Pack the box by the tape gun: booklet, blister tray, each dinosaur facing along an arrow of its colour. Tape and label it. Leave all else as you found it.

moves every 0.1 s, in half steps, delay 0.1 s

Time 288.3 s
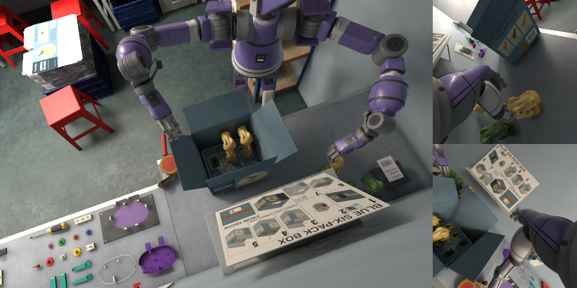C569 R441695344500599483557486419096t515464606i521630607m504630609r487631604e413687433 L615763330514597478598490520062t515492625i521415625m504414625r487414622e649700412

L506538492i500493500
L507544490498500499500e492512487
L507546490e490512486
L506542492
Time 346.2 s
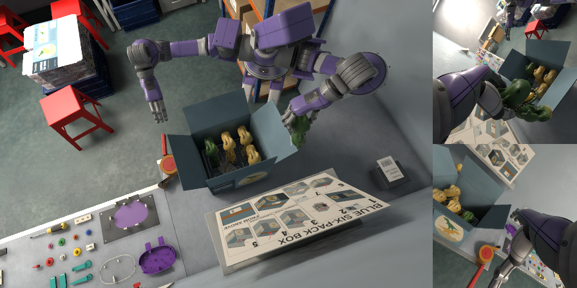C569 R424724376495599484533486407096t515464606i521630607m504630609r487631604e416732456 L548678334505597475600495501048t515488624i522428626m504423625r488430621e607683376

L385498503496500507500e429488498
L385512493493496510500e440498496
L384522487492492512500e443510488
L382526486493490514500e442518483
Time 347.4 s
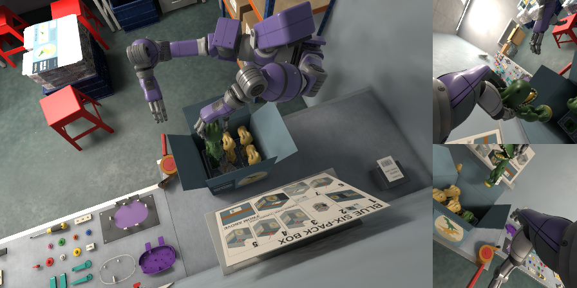C569 R423724376496599484533486407096t515464606i521630607m504630609r487631604e416732456 L481686330490592463598516513048t515488624i522428626m504423625r488431621e566685374

hold
L501500498t503478497i498515496
hold
B501499495
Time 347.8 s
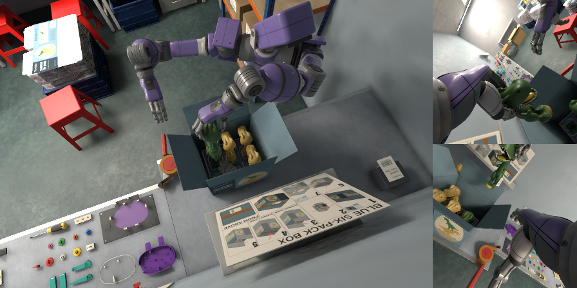C569 R424724376496599484533486407096t515464606i521630607m504630609r487631604e416732457 L480686330490592463598516513048t515488624i522428626m504423625r488431621e565685374

B504495482
B507491467
B509490461
Lt500477497i499514497r500501500 B507492469
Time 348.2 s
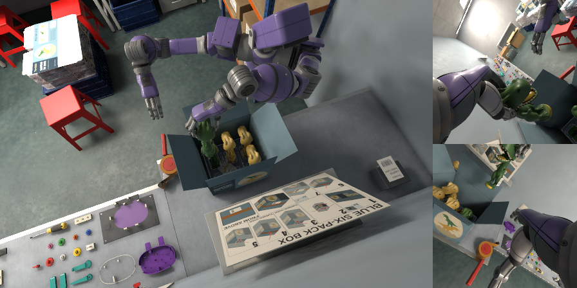C569 R417724382494599484528486405096t515464606i521630607m504630609r487631604e413732462 L472686332488592463598516508048t516489624i521428626m504424625r488431621e558685372

hold
hold
hold
hold
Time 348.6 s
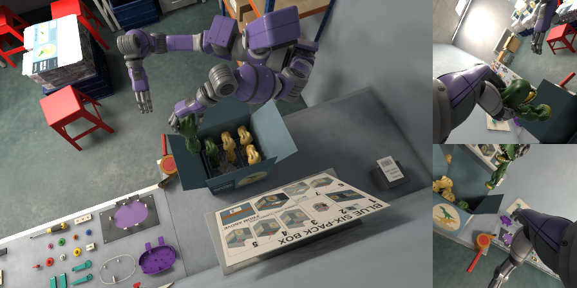C569 R410724388494599484523486404096t515464606i521630607m504630609r487631604e411732468 L461687335486592464599516503048t516488624i520428626m504424625r488431621e550685371

hold
hold
hold
hold
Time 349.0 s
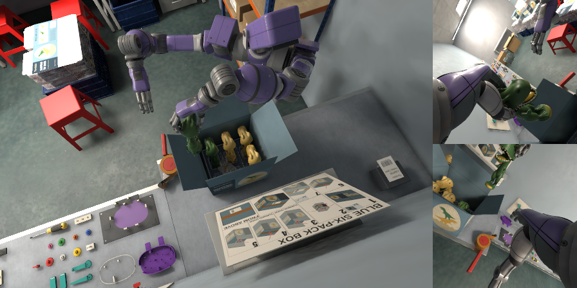C569 R410724388494599485523486404096t515464606i521630607m504630609r487631604e411732468 L461687335486592464599516503048t516488624i520428626m504424625r488431621e551685371

Le504492505
Le509482511
Le511476517
Le508474520
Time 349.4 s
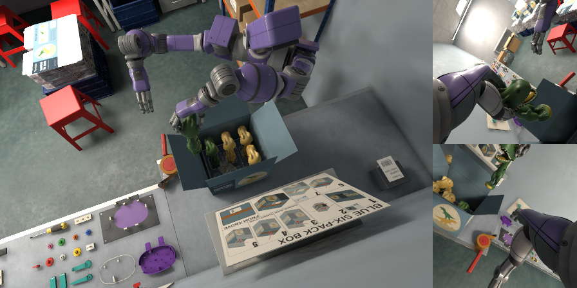C569 R410724388494599485523486404096t515464606i521630607m504630609r487631604e411732468 L461687335486592464599516503048t516488624i520428626m504424625r488431621e552683372

Le507474522
Lt500477497r500502500e504476522
Le503478521
Le502478523
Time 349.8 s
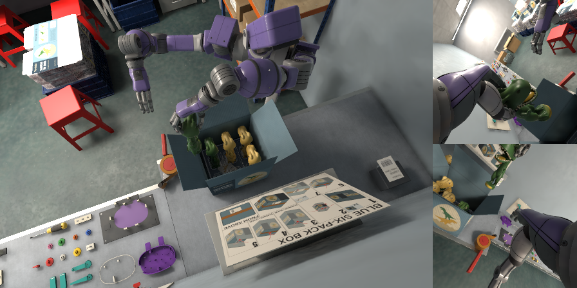C569 R410724388494599484523486404096t515464606i521630607m504630609r487631604e411732468 L462686335486592464599516503048t515488625i520428626m504424625r488431621e553678376

Le498478525
hold
Le498492511
hold
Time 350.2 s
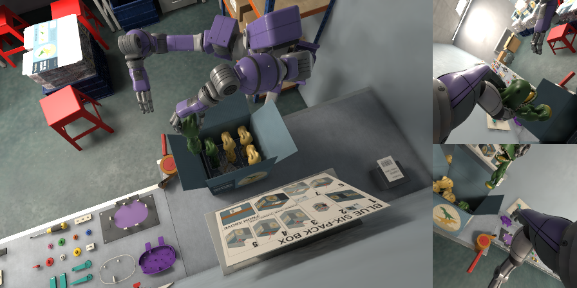C569 R410724388494599485523486404096t515464606i521630607m504630609r487631604e411732468 L462686335486592464599516503048t515489625i520428626m504424625r487432621e553674381

hold
L503500499
L512498493500496500500
L526494483500492500500e521502487
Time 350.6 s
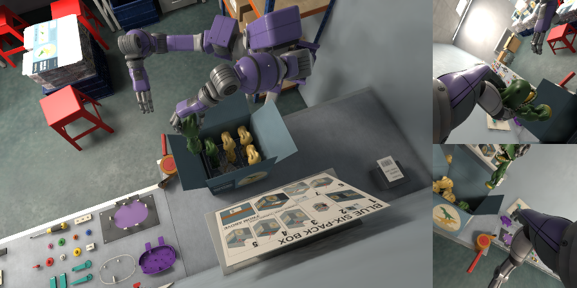C569 R410724388494599484523486404096t515464606i521630607m504630609r487631604e411732468 L462686335486592464599516503048t515489625i520428626m504424625r487432621e553673381

L543496464502488501500e535510473
L557502447503482502500e542514466
L561508437504480501500e538522465
L557510437504482501500e530528462
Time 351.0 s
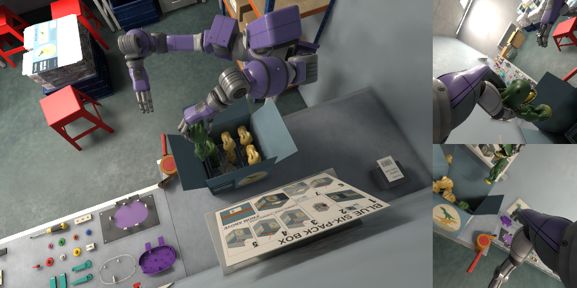C569 R410724388494599484523486404096t515464606i521630607m504630609r487631604e411732468 L470686328488593464598517512048t515489625i520428626m504424625r487432621e560675377

L542510451504486501500e519524472
L527508467503490499500e509518482
L513504484
L503500495500498500500
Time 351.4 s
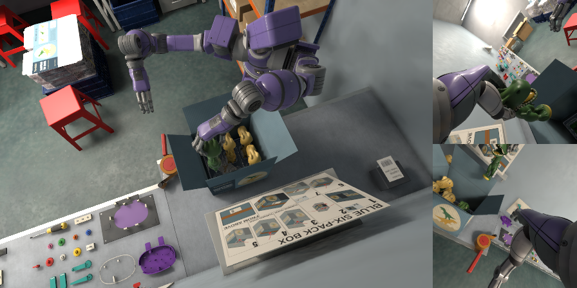C569 R410724388494599485523486404096t515464606i521630607m504630609r487631604e411732468 L480688317492594466596517523048t515489625i520428626m504424625r487432621e564680370

Lt500477497i500514497m500506499r500502499
hold
L499502502
L500518500499496497500
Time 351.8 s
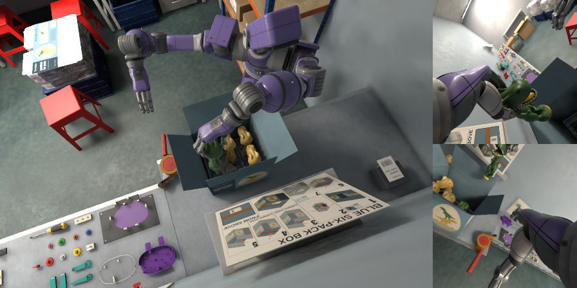C569 R410724388494599484523486404096t515464606i521630607m504630609r487631604e411732468 L481688316492594466596517524048t515489625i521428626m503424625r487432621e565680370

L499540497499490497500e516514484
L497566498499488497500e524530471
L497586498499488497500
L499598497
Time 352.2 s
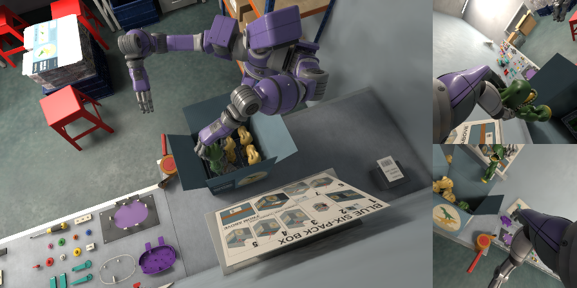C569 R410724388494599484523486404096t515464606i521630607m504630609r487631604e411732468 L481697316496594465594515530048t514489625i521429626m503424625r487432621e568683367

L500600500
L500602500e526528479
L500604500e521526483
L500604500e516526484
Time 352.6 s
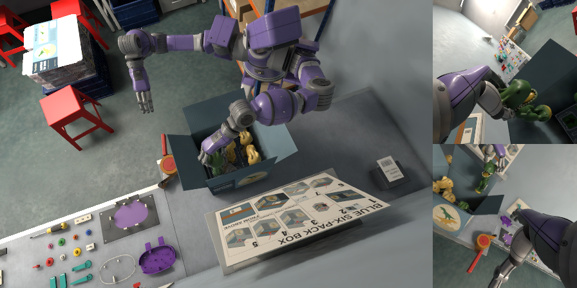C569 R410724388494599484523486404096t515464606i521630607m504630609r487631604e411732468 L480719316498594465593514533048t514489625i521429626m503424625r487432621e574689361

L500602500
L500602500
L501600498
L500592500e497530486
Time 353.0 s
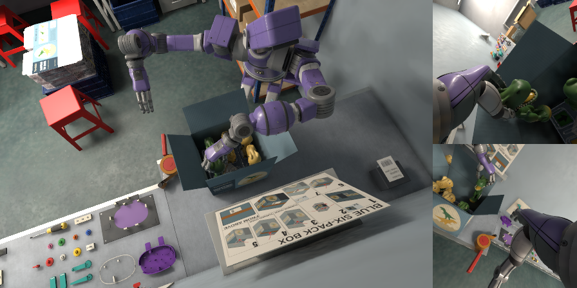C569 R410724388494599484523486404096t515464606i521630607m504630609r487631604e411732468 L480742316498594465593514533048t514489625i521429626m503424625r487432621e577696357

L500580500e495524489
L499570502e495526489
L501562503e495528489
L499548502e496522492
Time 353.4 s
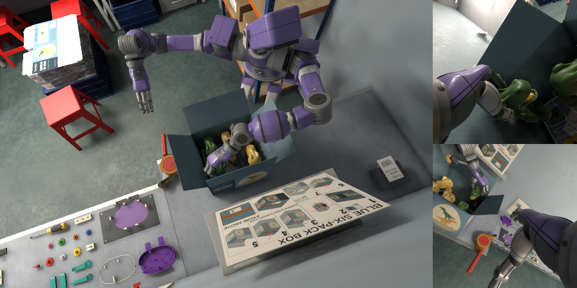C569 R410724388494599484523486404096t515464606i521630607m504630609r487631604e411732468 L480760316498594465593514533048t514489625i521429626m503424625r487432621e576703354

L500534500
L499516502
hold
hold
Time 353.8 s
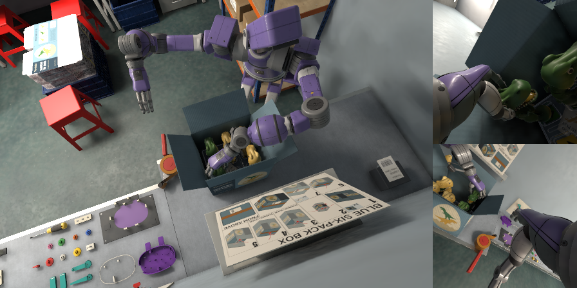C569 R410724388494599485523486404096t515464606i521630607m504630609r487631604e411732468 L480768316498594465593514533048t514489625i521429626m503424625r487432621e575707353

hold
L500502500
L500506500502498501500
L502510501502496501500
L502512501502496501500
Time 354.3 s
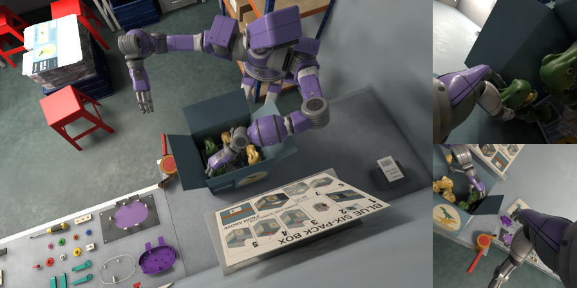C569 R410724388494599485523486404096t515464606i521630607m504630609r487631604e411732468 L480769316498594466593515534048t514489625i521429626m503424625r487432621e575707353

L499512502
L499510502500498500500
L499510502t502477496
L501510503
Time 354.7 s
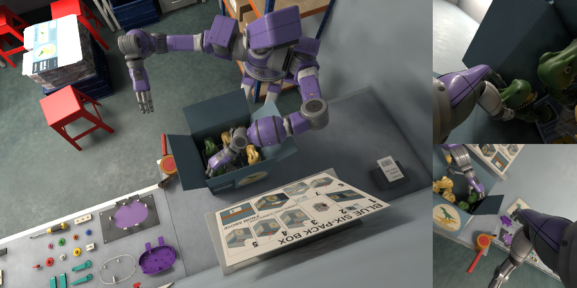C569 R410724388494599485523486404096t515464606i521630607m504630609r487631604e411732468 L480772316498594466592515536048t514489625i521429626m503424625r487432621e575709353

L501512503
L499512502498498499500
L498510503
L498508506497500498500
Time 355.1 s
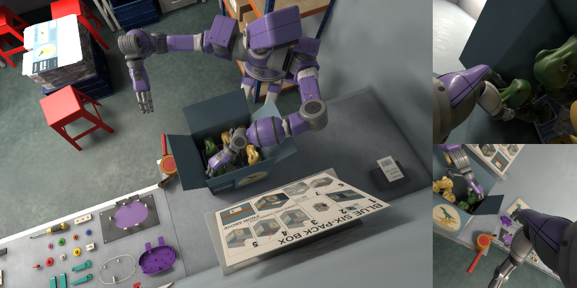C569 R410724388494599485523486404096t515464606i521630607m504630609r487631604e411732468 L480774317499594465592514536048t515488624i521428626m503424625r487432621e575710352

L497510508496500499500
L497510508494500498500
L498506511494500498500
L498506511494500498500e492496502
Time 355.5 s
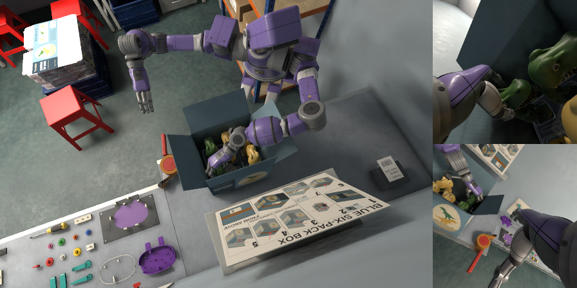C569 R410724388494599485523486404096t515464606i521630607m504630609r487631604e411732468 L480776318500592462592515536048t515488624i521428626m503424625r487432621e574711352

L496508509494500498500
L498508506494500498500
L499508504497500498500
L499508502
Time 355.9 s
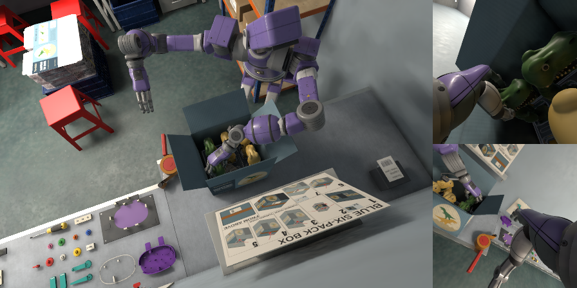C569 R410724388494599484523486404096t515464606i521630607m504630609r487631604e411732468 L479777320501591458592515535048t515488624i521428626m503423625r487432621e572711352

hold
hold
L500500500500500500500
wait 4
L500500500
hold
hold
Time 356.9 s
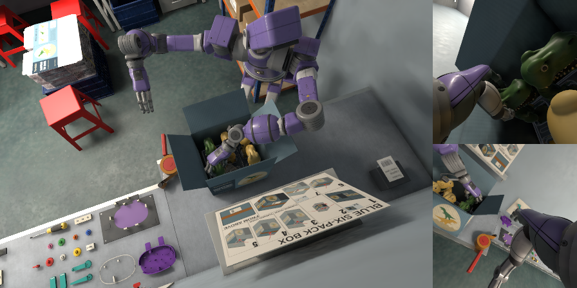C569 R410724388494599484523486404096t515464606i521630607m504630609r487631604e411732468 L479777320501591458592515535048t515488624i521428626m503423625r487432621e572711352

hold
Lt501486499i499508498m500504499r500501500
Lt500498500i500501500m500501500r500501500
Lt500501500i500499500m500499500r500499500
Lt500501500i500498500m500498500r500498500
Lt500501500i500498500m500497500r500497500
Lt500502500i500498500m500497500r500497500
Lt500506500i500491500m500493500r500489500
Lt500505500i500488500r500486500
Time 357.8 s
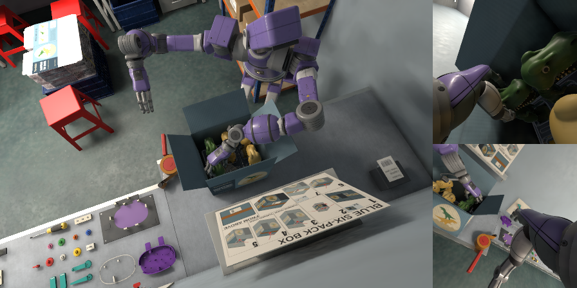C569 R410724388494599485523486404096t515464606i521630607m504630609r487631604e411732468 L479777320501591458592515535054t515491624i521425626m503420626r487429621e572711352

Lt500502500i500491500m501496500
Lt500499500i500496499
Lt500497500
Lt500496500
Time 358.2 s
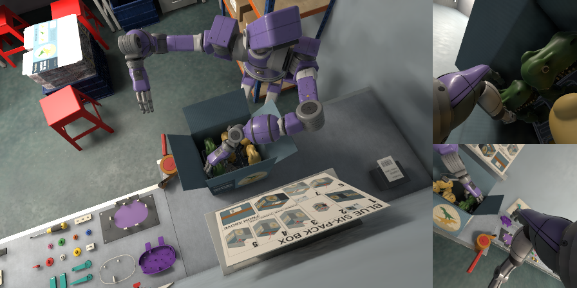C569 R410724388494599484523486404096t515464606i521630607m504630609r487631604e411732468 L479777320501591458592515535065t515495624i521415626m504415626r487415621e572711352

Lr500499501
L501502498
L503498499
L503486499
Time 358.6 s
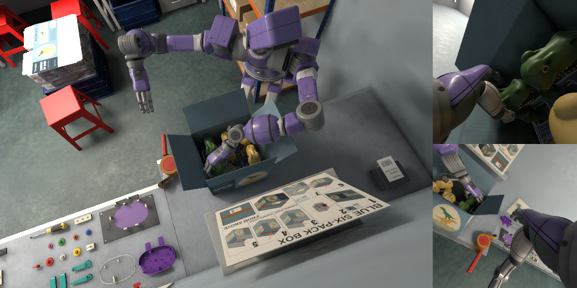C569 R410724388494599484523486404096t515464606i521630607m504630609r487631604e411732468 L479777320501591458592515535062t515492624i521414625m504415626r487414622e572711352

L500466500
L499450502
L500434500
L500416500e507448519
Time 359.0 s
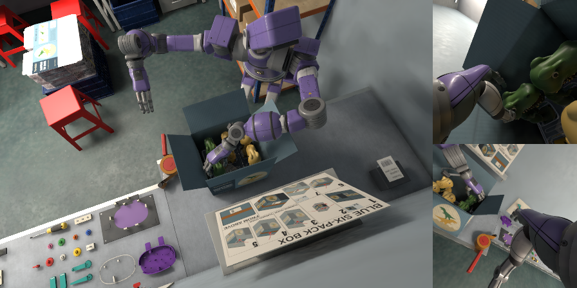C569 R410724388494599485523486404096t515464606i521630607m504630609r487631604e411732468 L479769320501591458592515535062t515492624i521414625m504415626r487414622e573708353

L500402500e506442523
L498388499e505446525
L500384500e508452524
L502388504501502498500e506458523
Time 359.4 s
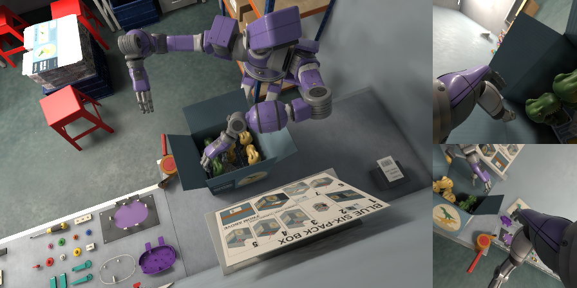C569 R410724388494599485523486404096t515464606i521630607m504630609r487631604e411732468 L479746320501591458592515535062t515492624i521414625m504415626r487414622e575696358

L503400509498506499500e508466520
L508428520497512498500e516486508
L514454526495516497500e524504497
L515480524496516495500
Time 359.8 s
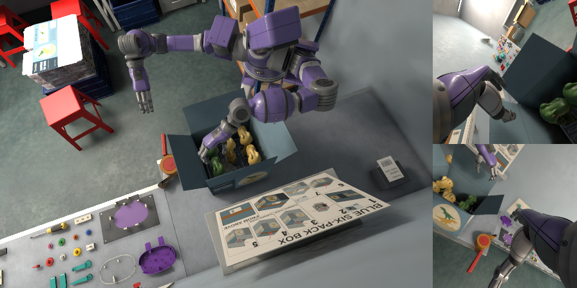C569 R410724388494599484523486404096t515464606i521630607m504630609r487631604e411732468 L480727323500590456595514528062t515492624i521414625m504415626r487414622e577689361

L511498519498512496500
L505502511498506499500
hold
hold
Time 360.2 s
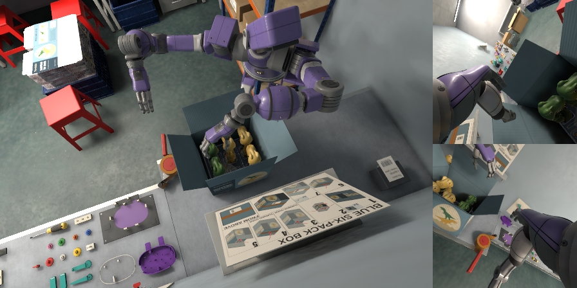C569 R410724388494599485523486404096t515464606i521630607m504630609r487631604e411732468 L482726327498589454597513521062t515492624i521414625m504415626r487414622e581690361

L500502500
hold
L506500499t500505500i500496500m500495500r500496500
L521496497500502500500t500508500i500492500m500492500r500492500
L542492494i500493500
L570486489499504497500e562524493
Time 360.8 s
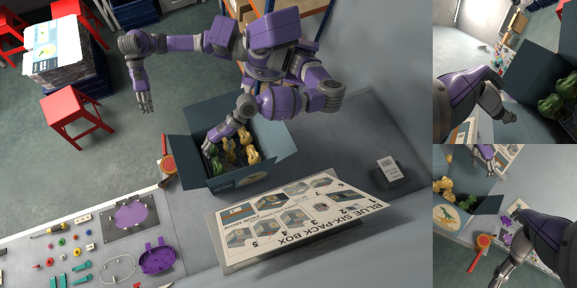C569 R410724388494599484523486404096t515464606i521630607m504630609r487631604e411732468 L485725326498589454597513520073t515497625i521409625m504409626r487408622e583691361

L594482486499504497500
L608480483499504497500
L615478483499506497500
L616476484498506496500e587538517
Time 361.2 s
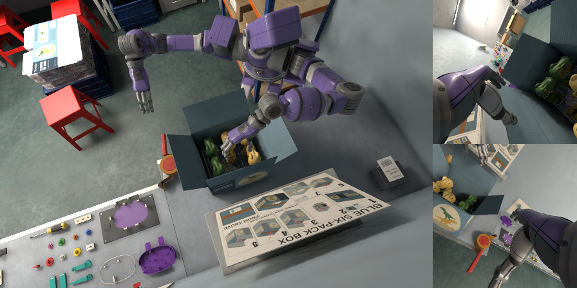C569 R410724388494599484523486404096t515464606i521630607m504630609r487631604e411732468 L506721323497589454598512517078t515500624i521407625m504407626r487406622e600696361

L618478482499506494500
L618478482501506496500
L619476481499506497500
L620476482498504496500
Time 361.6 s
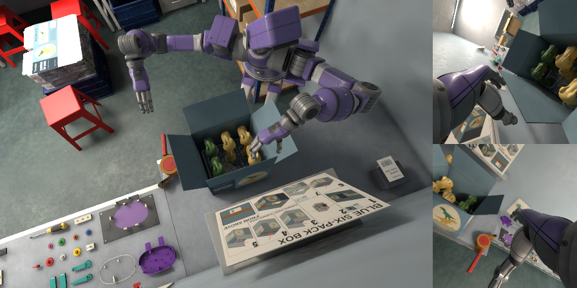C569 R410724388494599484523486404096t515464606i521630607m504630609r487631604e411732468 L532716319497588453599510512078t515500624i521407625m504407626r487406622e619704366

L616478484499504494500
L618476482501506496500
L617478480499506497500
L616480481498504496500
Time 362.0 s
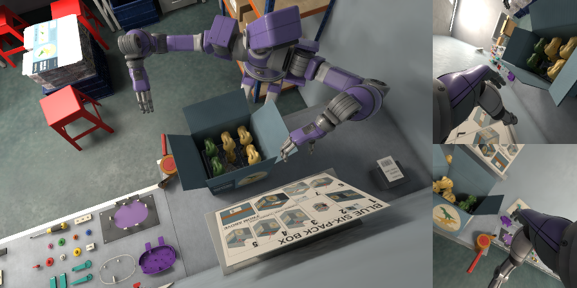C569 R410724388494599484523486404096t515464606i521630607m504630609r487631604e411732468 L558711316497588452599508507078t515500624i521407625m504407626r487406622e631711373

L617486480499506494500
L610500475499508494500
L611516471500510493500
L607532466498512492500
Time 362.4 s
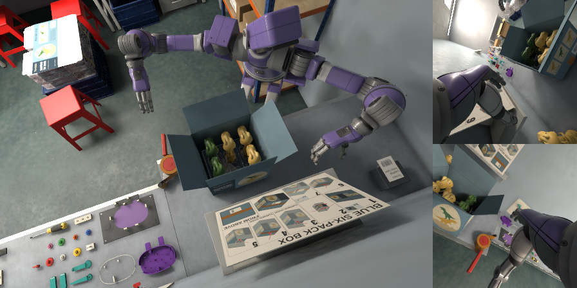C569 R410724388494599484523486404096t515464606i521630607m504630609r487631604e411732468 L583710311497587451600505502078t515500624i521407625m504407626r487406622e637715378

L607540463497512491500
L605546462497512491500e506502506
L603548461497514491500
L600548461497514491500
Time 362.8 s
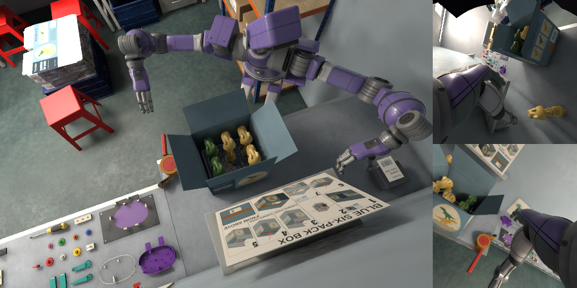C569 R410724388494599484523486404096t515464606i521630607m504630609r487631604e411732468 L607718302497586450600499492078t515500624i521407625m504407626r487406622e639717380

L586554461499512490500
L558562464498512489500
L521572466498514489500
L482580469497512491500
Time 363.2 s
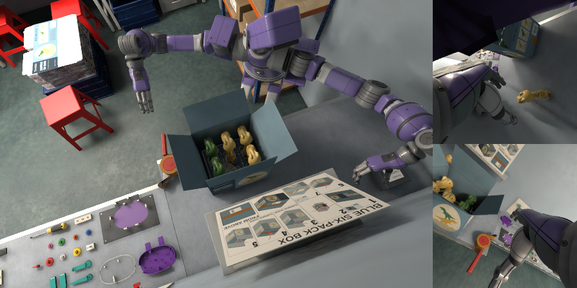C569 R410724388494599484523486404096t515464606i521630607m504630609r487631604e411732468 L623731295497586449598492481078t515500624i521407625m504407626r487406622e635717375

L454590472498512492500
L438594473498512492500
L433592474498512492500
L438584478499512494500e492518487
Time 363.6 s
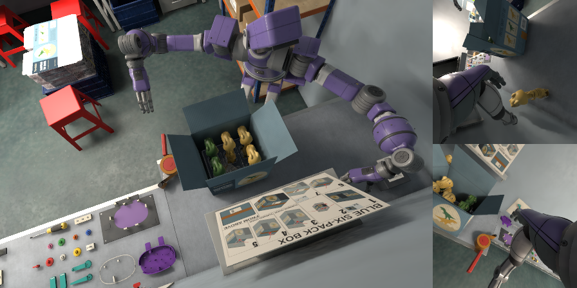C569 R410724388494599485523486404096t515464606i521630607m504630609r487631604e411732468 L613751288498585448595486472078t515500624i521407625m504407626r487406622e634723373

L446572481498510496500
L463548487498506496500
L478530493499504497500
L489514498
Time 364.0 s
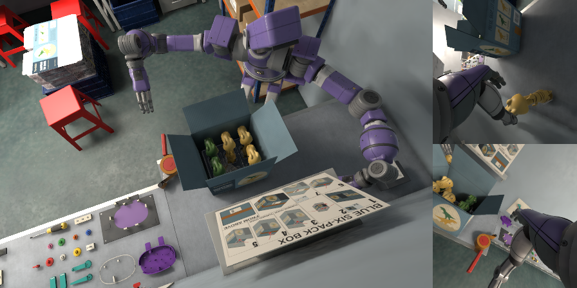C569 R410724388494599485523486404096t515464606i521630607m504630609r487631604e411732468 L603765285498585447592482467078t515500624i521407625m504407626r487406622e632727370

hold
L500498500
hold
L501504496
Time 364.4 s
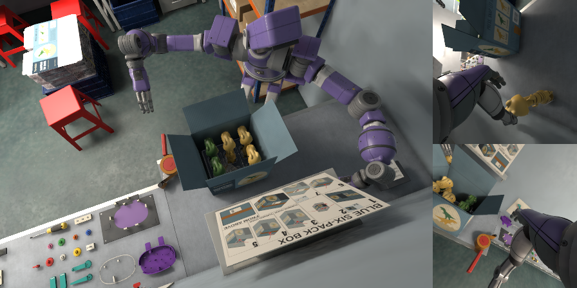C569 R410724388494599484523486404096t515464606i521630607m504630609r487631604e411732468 L602766284497585447592482466078t515500624i521407625m504407626r487406622e631728370

L501520488499502502500
L499534483
L499544476500502500500
L497546472
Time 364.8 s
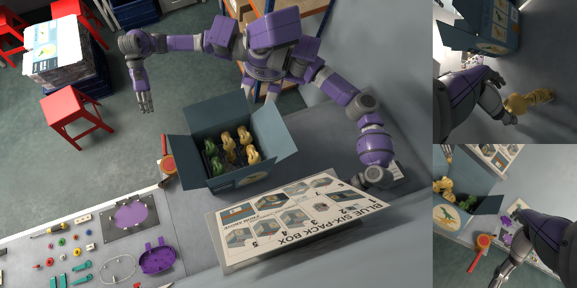C569 R410724388494599485523486404096t515464606i521630607m504630609r487631604e411732468 L602771282496585447592483465078t515500624i521407625m504407626r487406622e629729368

L497544472
L498536477
L499522487
L500510493
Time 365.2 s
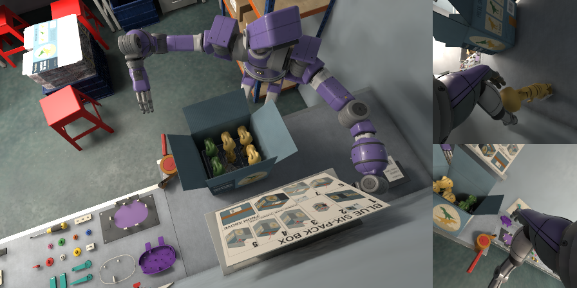C569 R410724388494599485523486404096t515464606i521630607m504630609r487631604e411732468 L601780276496585447592483465078t515500624i521407625m504407626r487406622e622732362

hold
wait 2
Lt500499500i500503500m500501500r501501500
Lt500495500i500506500m500505500r501504500
Li500506500
